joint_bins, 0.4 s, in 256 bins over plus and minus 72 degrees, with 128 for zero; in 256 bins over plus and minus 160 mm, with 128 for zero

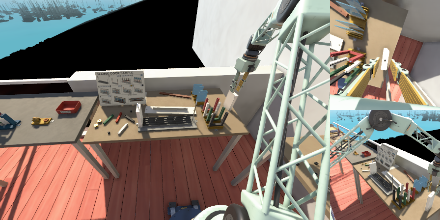R joints 26 49 74 0 57 -36, 873 -417 208, 0 0 -100, 17 -99 0, 44. Torso joints 149. Base. Camera 62 205 783, 72 -5 -69, -7 -100 0

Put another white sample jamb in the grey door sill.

128 130 129 128 125 128 64 128 128 128 128
